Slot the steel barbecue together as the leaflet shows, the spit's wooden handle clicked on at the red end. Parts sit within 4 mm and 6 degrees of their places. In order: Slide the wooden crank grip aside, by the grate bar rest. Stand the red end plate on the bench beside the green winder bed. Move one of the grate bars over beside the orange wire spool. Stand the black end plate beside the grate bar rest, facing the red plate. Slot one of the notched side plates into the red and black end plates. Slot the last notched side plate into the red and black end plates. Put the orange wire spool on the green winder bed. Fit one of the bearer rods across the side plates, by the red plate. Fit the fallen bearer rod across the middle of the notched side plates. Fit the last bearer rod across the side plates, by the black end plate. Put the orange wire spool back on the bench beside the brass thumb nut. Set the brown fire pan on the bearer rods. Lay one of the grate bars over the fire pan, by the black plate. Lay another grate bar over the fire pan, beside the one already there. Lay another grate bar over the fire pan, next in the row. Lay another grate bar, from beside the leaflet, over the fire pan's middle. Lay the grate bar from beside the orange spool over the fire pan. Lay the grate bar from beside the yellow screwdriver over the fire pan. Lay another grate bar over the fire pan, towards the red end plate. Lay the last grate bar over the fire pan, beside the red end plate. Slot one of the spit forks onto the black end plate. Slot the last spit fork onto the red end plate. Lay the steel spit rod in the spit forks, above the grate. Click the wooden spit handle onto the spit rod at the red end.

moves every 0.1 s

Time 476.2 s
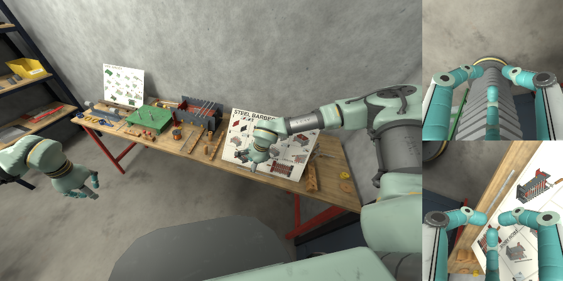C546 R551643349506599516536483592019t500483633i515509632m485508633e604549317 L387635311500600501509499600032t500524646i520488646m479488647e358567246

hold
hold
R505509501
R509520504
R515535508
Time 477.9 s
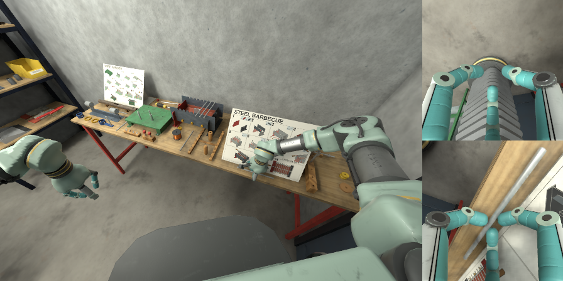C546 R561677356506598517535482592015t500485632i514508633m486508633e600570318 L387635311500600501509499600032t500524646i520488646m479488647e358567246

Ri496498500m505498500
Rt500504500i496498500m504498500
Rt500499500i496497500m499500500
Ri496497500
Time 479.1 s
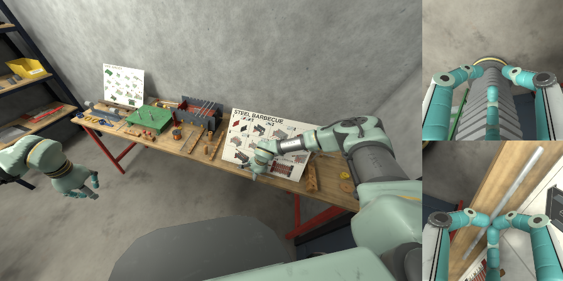C546 R561677356506598517535482592006t500487632i506505633m491506631e600570318 L387635311500600501509499600032t500524646i520488646m479488647e358567246

Ri495495495
Rt500506497i494494495m505496497
hold
Rt500507496i493494494m505495496
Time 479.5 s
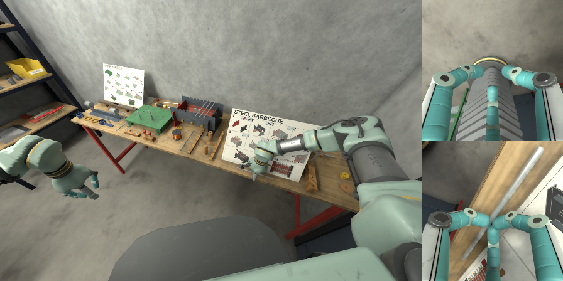C546 R561677356506598517535482592005t500487633i505505633m492506631e600570318 L387635311500600501509499600032t500524646i520488646m479488647e358567246

R500499500i493493493m506495495
Rt500508495i492493492m507495494
hold
Rt500509494i491492491m508494493
hold
Rt500510494i490491490m509493492
Rt500510493i489491489
R501497499t500511493i488491488m510493491
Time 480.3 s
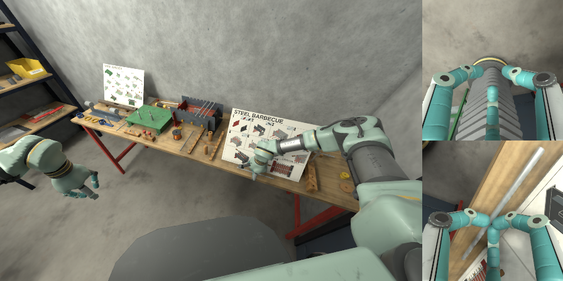C546 R560677357506598517535482592004t500487632i505505632m493506631e600570318 L387635311500600501509499600032t500524646i520488646m479488647e358567246

R501492499t500511492m511492490
R500484498t500512492i487490487
R499474497m512491489
R497464490t500513491i486489486m512491488
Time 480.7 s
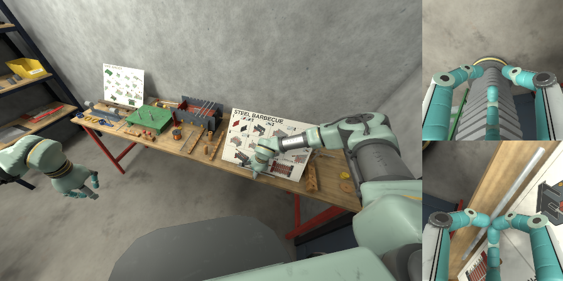C546 R560671356506598517535482592004t500487632i505505632m493506631e601567318 L387635310500600501509499600032t500524646i520488646m479488647e358567246

R493454479
R490448469t500514490i485488484m514490487
R488445465
R489450467t500515489i484488483m515490485
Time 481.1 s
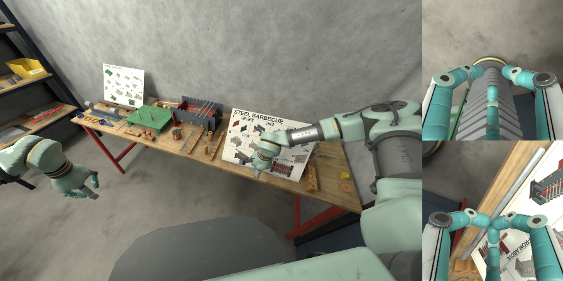C546 R557653347506598517535482592004t500487632i505505632m493506631e607557315 L387635311500600501509499600032t500524646i520488646m479488647e358567246

R490458472
R494472480i483487481m516489484
R497485490t500516488m516489483
R499494496i482486480m517488483
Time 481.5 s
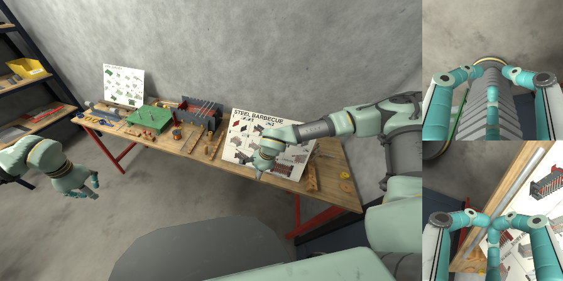C546 R554644340506598517535482592004t500487632i504506632m493506631e609550314 L387635311500600501509499600032t500524646i520488646m479488647e358567246

R500498499
Rt500517487i481486479m518488482
Rt500518486i481486478m518488480
B501501500
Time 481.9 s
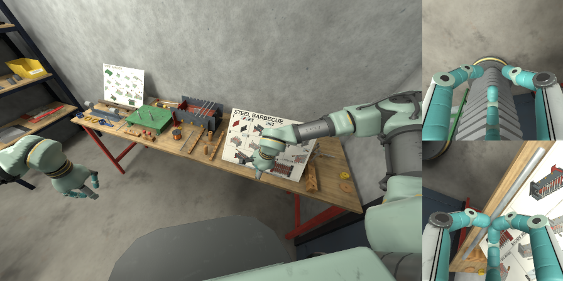C546 R554644340506598517535482592003t500488632i504506632m493506631e609550313 L387635311500600501509499600032t500524646i520488646m479488647e358567246

Ri480485477m519487479 B506504500
Rt500519485i480484476m519487478 B512509500
Rt500519484i479484475m520486477 B520514500
B526519500
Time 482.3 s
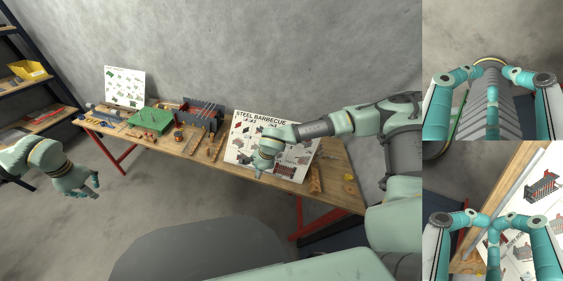C546 R554644341506598517535482592003t500488632i504506632m493506631e608550314 L386635312499600501509499600032t500524646i520488646m479488647e358567247

Rt500520484i479484474m521486476 B533523500
Rt500520483i478483473m521486475 B538528500
B544531500
Rt500521482i477483471m522485473 B548534501
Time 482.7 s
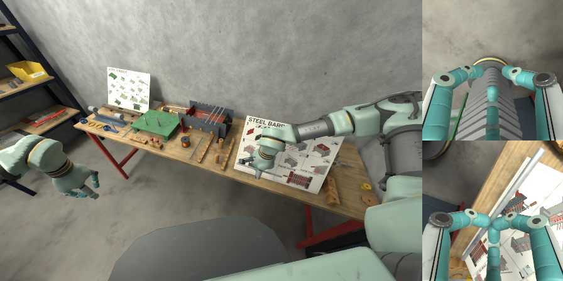C546 R554644341506598517535482592003t500488632i504506632m493506631e610550312 L387635311499600501509499600032t500524646i520488646m479488647e360567245

B551536501
B554539500
B557540500
B558541500
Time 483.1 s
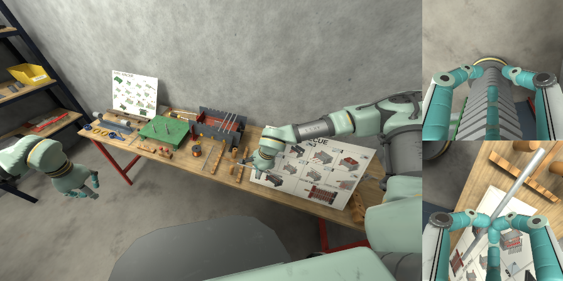C546 R554644341506598517535482592003t500488632i504506632m493506631e611550311 L387635311500600501509499600032t500524646i520488646m479488647e360567244

B558542501
B558542500
B557541500
B554539500
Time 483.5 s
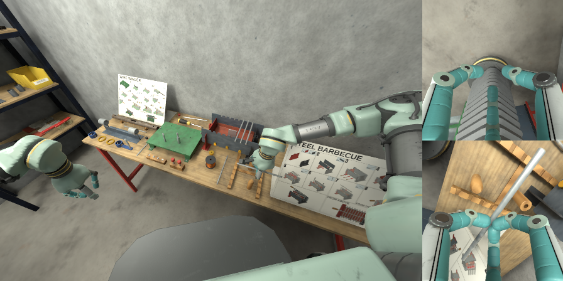C546 R554644340506598517535482592003t500488632i504506632m493506631e612550311 L387635310500600501509499600032t500524646i520488646m479488647e361567244

B551537500
B548534500
B544530500
B539527501
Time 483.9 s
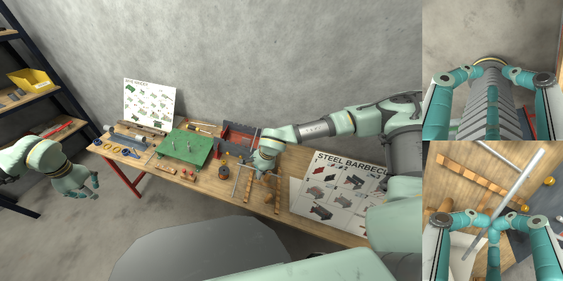C546 R555644340506598517535482592003t500488632i504506632m493506631e612550311 L387635310500600501509499600032t500524646i520488646m479488647e360567244

B533523500
B526519500
B520514500
B513510501
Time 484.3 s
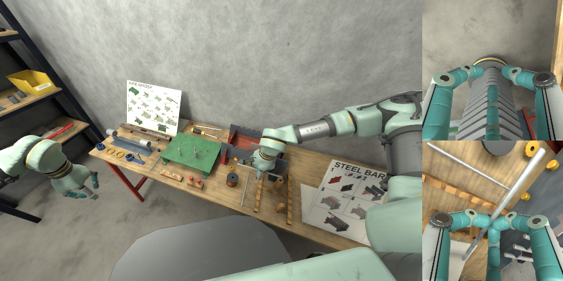C546 R555644340506598517535482592003t500488632i504506632m493506631e611550312 L388635310500600501509499600032t500524646i520488646m479488647e360567244

B507505500
hold
hold
hold
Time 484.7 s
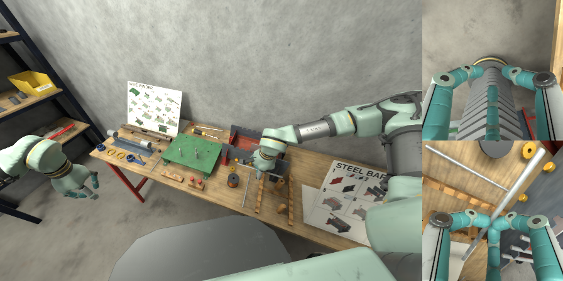C546 R554644340506598517535482592003t500488632i504506632m493506631e609550313 L387635310500600501509499600032t500524646i520488646m479488647e358567246

hold
hold
Ri478482471
hold
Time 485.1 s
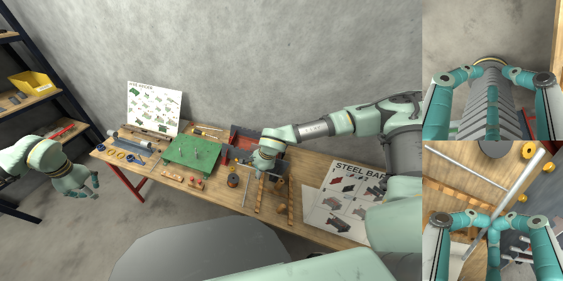C546 R554644340506598517535482592003t500488632i504506632m493506631e609550313 L387635311500600501509500600032t500524646i520488646m479488647e358567246

hold
hold
hold
hold
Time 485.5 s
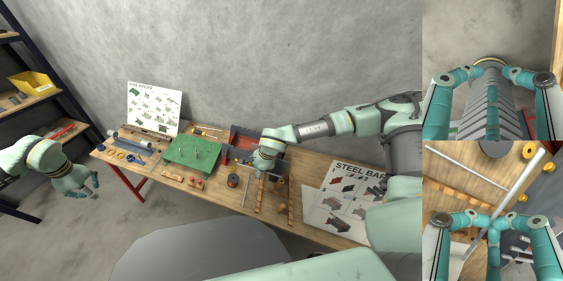C546 R554644340506598517535482592003t500488632i504506632m493506631e609550314 L387635311500600501509499600032t500524646i520488646m479488647e358567246

R500492504500507500500
R500484510500515500500
R499474519500525500500
R499468523500531500500
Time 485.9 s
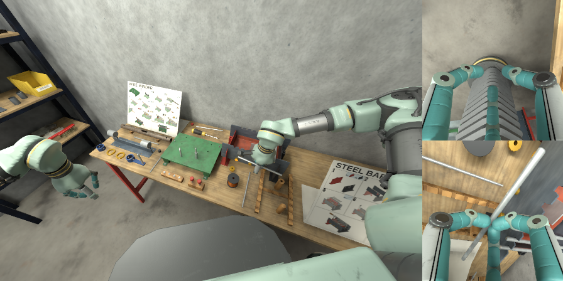C546 R554639345509598515552482583003t500488632i504506632m493506631e608548314 L387635311500600501509499600032t500524646i520488646m479488647e358567246

R499465527500535500500
R499464527500537500500
R501467528500537500500
R503472528500537500500
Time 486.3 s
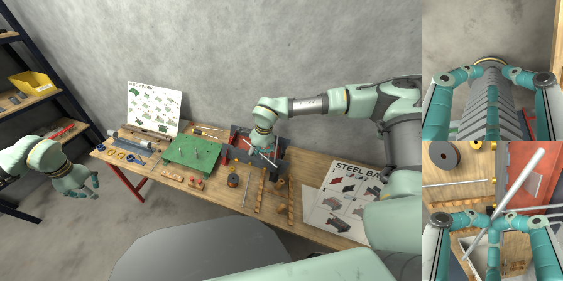C546 R554627354515598509583483553003t500488632i504506632m493506631e604543317 L387635311500600501509499600032t500524646i520488646m479488647e358567246

R507484529500536500500
R511495530500537500500
R515506531501537500500
R518513532501537500500
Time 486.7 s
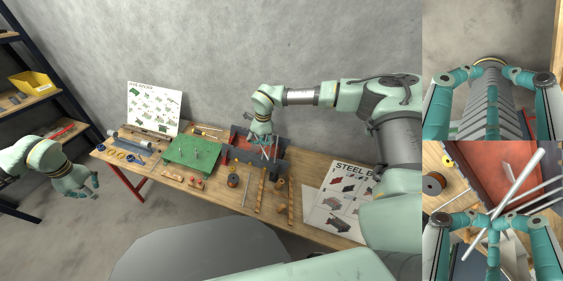C546 R558626365517598502598483510003t500488632i504506632m493506631e599544320 L387635311500600501509499600032t500524646i520488646m479488647e358567246

R520516532501536500500
R519516531500535500500
R517513527500531500500
R513510521500524500500
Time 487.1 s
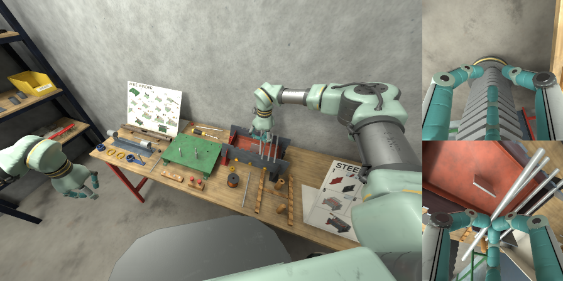C546 R564632376517598494594482470003t500488632i504506632m493506631e593550323 L387635310500600501509499600032t500524646i520488646m479488647e358567246

R508505512501514500500
hold
hold
hold
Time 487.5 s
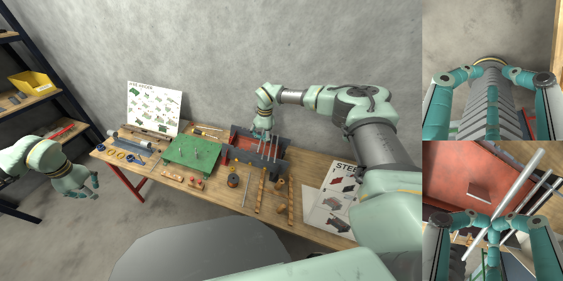C546 R565633378516598493591483462003t500488632i504506632m493506631e591552324 L387635310500600501509499600032t500524646i520488646m479488647e358567246

R501504499
R500510499
R500517499
R499519499501499500500
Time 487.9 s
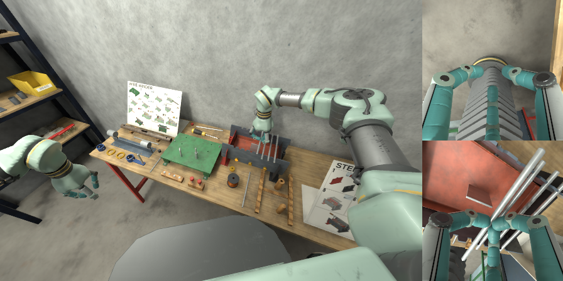C546 R565637378516598493591483462003t500488632i504506632m493506631e591554325 L387635310500600501509499600032t500524646i520488646m479488647e358567246

R500516499
R500512498
R500507498
R500506498
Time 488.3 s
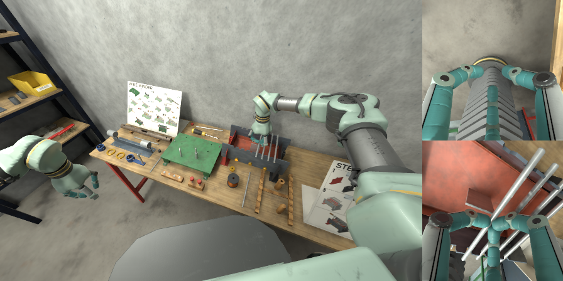C546 R565642378516599494591483463003t500488632i504506632m493506631e590557325 L387635310500600501509499600032t500524646i520488646m479488647e358567246

hold
R501501499
Ri477483470
hold
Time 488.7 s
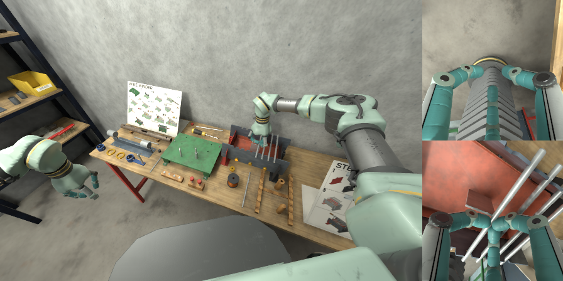C546 R565643378516599494591483463003t500489631i504506632m493506631e590558325 L387635310500600501509499600032t500524646i520488646m479488647e358567246

hold
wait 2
Rt500515488i483487479m517488481
Rt500504496i497495493m504495494
Rt500496501i509502500m494501501
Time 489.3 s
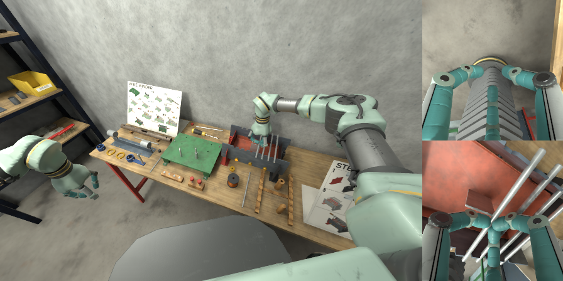C546 R565642378516599494591483463004t500488631i504506631m493507631e590558325 L387635310500600501509499600032t500524646i520488646m479488647e358567246

Rt500495501i511503501m492502501
Rt500495502i509502502
hold
Rt500499501
hold
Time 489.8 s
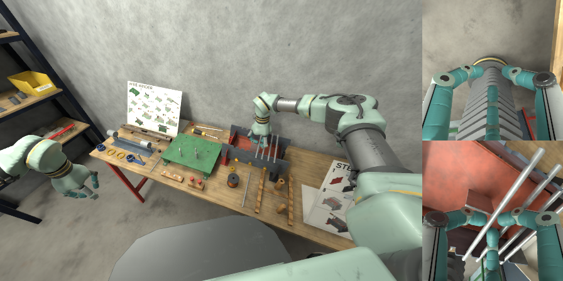C546 R565642378516599494591483463018t500483633i514508633m486509632e590558325 L387635310500600501509499600032t500524646i520488646m479488647e358567246

R501495499t500501500
R501491498
R501484498
R499480495500498500500
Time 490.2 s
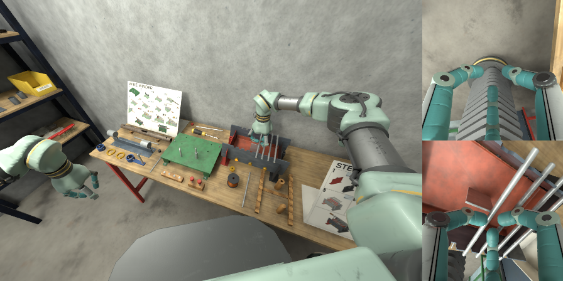C546 R565639378516599494591483463018t500484633i514508633m485509632e590557325 L387635310500600501509499600032t500524646i520488646m479488647e358567246

R494478481500490501500
R488479464500480503500
R483484447500472505500
R480489439500467506500
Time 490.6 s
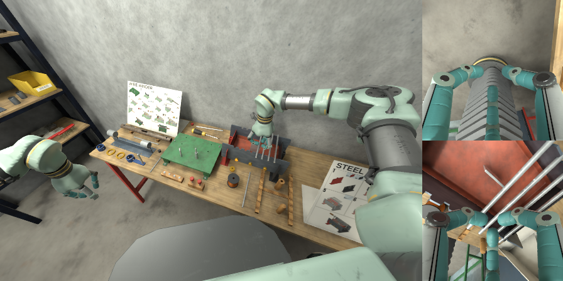C546 R560633366514599498598486486017t500484633i514508633m485509632e598551320 L387635310500600501509499600032t500524646i520488646m479488647e358567246

R477497436500464507500
R475505437499461507500
R473516440498460507500
R472523445497460506500
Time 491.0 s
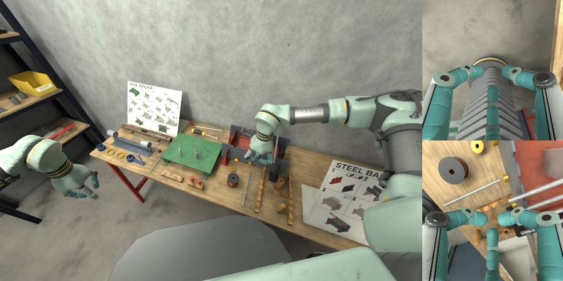C546 R551636345505600502594494533018t500484633i514508633m485509632e607550315 L387635311500600501509499600032t500524646i520488646m479488647e358567246

R475525454497465505500
R480521465498472504500
R489513479498483503500
hold
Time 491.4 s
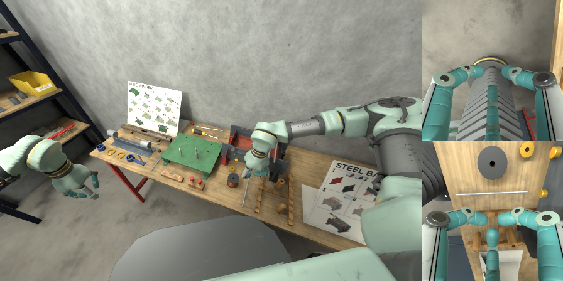C546 R544643334500600501580499561018t500484633i514508633m485509632e606555316 L387635311500600501509499600032t500524646i520488646m479488647e358567246

hold
hold
hold
hold
R500509499t500497500i502501500m498501501
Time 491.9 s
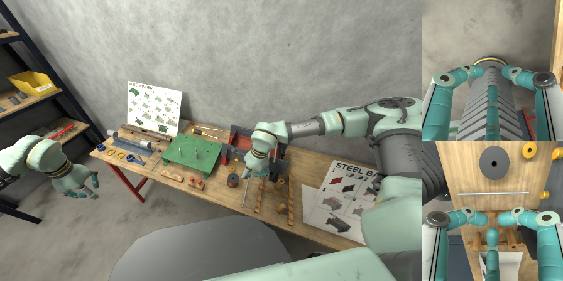C546 R544643333500600500579500561018t500484633i514508633m485509632e606555316 L387635311500600501509499600032t500524646i520488646m479488647e358567246

R500521499
R500538499500499500500i502501500m498501500
R500547500
R501553500500498500500
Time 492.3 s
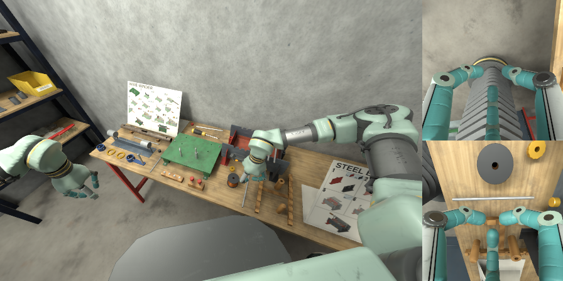C546 R544654334500600500579500561022t500481633i516509633m484510633e604562317 L387635311500600501509499600032t500524646i520488646m479488647e358567246

R501552500
R501548499
R500542498501499501500
R500531499
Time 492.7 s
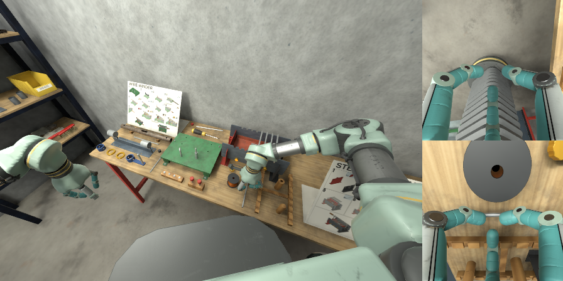C546 R544672334500600500578500563023t500481633i517510633m483510632e600573317 L387635311500600501509499600032t500524646i520488646m479488647e358567246

R500520499
hold
R501502499
R501499499
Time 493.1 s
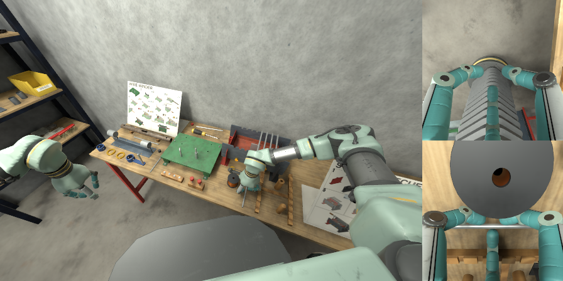C546 R544677334499600500578500563023t500481633i517510633m483510632e599577317 L387635311500600501509499600032t500524646i520488646m479488647e358567246

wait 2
Rt500506500i495497500m504498500
hold
Rm504497500
Rt500505500i495497500m504497500
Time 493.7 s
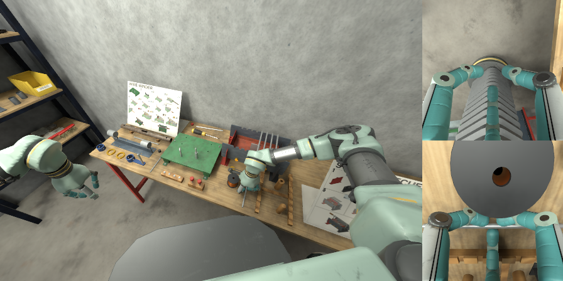C546 R544677334499600500578500563013t500486633i512507633m487508633e599577317 L387635311500600501509499600032t500524646i520488646m479488647e358567246

Rt500504500i495497500m504497500
Rt500505500i495497500m500500499
Rt500505499i495497499m500500499
Rt500505499i494497499
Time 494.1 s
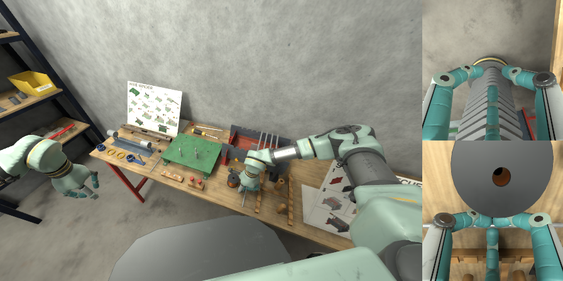C546 R544677334499600500578500563006t500491633i508504633m487507633e599577317 L387635311500600501509499600032t500524646i520488646m479488647e358567246

Rt500501499i498500499m502499499
Rt500508494i488494490m513493491
Rt500506494i491495491m511494492
Rt500507495i490495492m511494493
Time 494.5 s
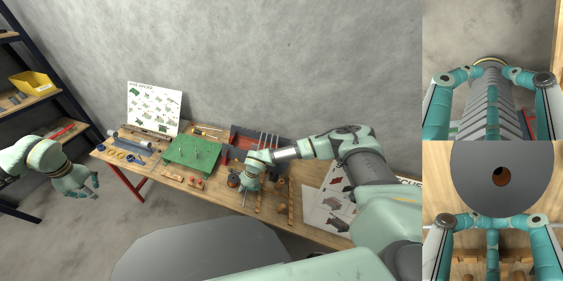C546 R544677334500600500578500563003t500493632i506503633m488507632e599577317 L387635311500600501509499600032t500524646i520488646m479488647e358567246

Rt500507495i490495492
Rt500508495i489494491m512493492
R500496499
R500492499t500509494i488494490m513492491
R500484498i488493489e500488503
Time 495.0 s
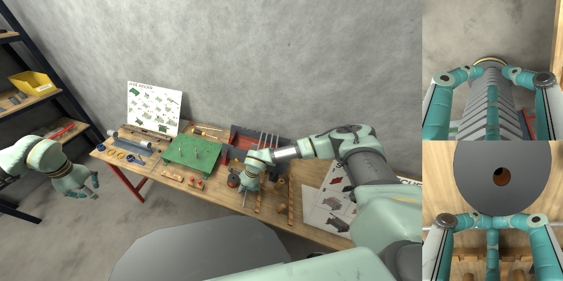C546 R544676334499600500578500563003t500493632i506503633m488507632e600576317 L387635311500600501509499600032t500524646i520488646m479488647e358567246

R500474496t500509493i487493488m514492490
R498464487500500499500t500510493i486493488m515491489
R494457475t500510492i486492487
R490452464499501498500t500511492i485492487m516490488
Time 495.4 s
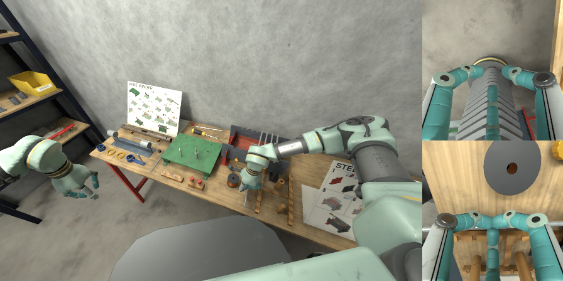C546 R543664328500600501578500563002t500493632i506503632m488507632e601569317 L387635311500600501509499600032t500524646i520488646m479488647e358567246

R489450459499501498500t500511491i485492485m516490487
R490447469499501498500i484491485m517490487
R493445486499500497500t500512490i484491484m518489486
R497448511498500497500i483491483m518489485
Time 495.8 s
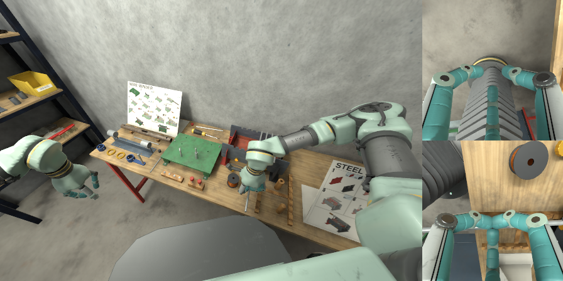C546 R539645320503600500578498562002t500493632i506502632m488507632e602560319 L387635311500600501509499600032t500524646i520488646m479488647e358567247

R501456534498500497500t500513490m519489485
R504466550498501497500t500513489i482490482m519488484
R507472558499501497500i481490481m520488483
R507474560499501497500t500514489
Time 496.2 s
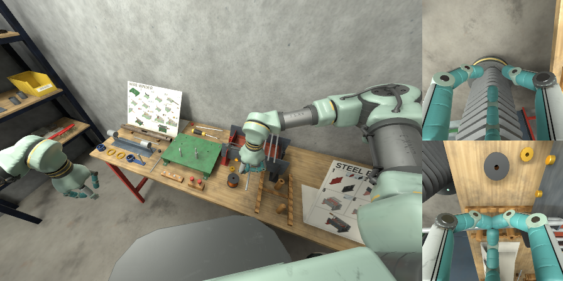C546 R541634337507600497579496562002t500493632i506502632m488507632e600549320 L387635311500600501509499600032t500524646i520488646m479488647e358567246

R508474560t500515488i480490480m521488482
R508475560499500497500i480489479m521487481
R508475559t500515487m522487480
R509478559499500497500t500516487i479489478
